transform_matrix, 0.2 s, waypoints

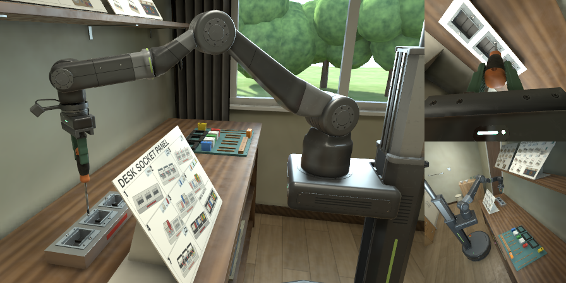R 734 267 225, 0 0 -100, 80 -60 0, 31. Base. Camera 216 979 541, 20 -93 -32, -98 -21 0
matrix: 0.603 0.798 -0.001 0.734 0.798 -0.603 0.003 0.267 0.002 -0.003 -1.000 0.225; gripper: 0.031
base: 0.000 0.000 0.000

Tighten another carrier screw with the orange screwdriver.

matrix: 0.178 0.984 0.000 0.734 0.984 -0.178 0.000 0.266 0.000 0.000 -1.000 0.227; gripper: 0.021
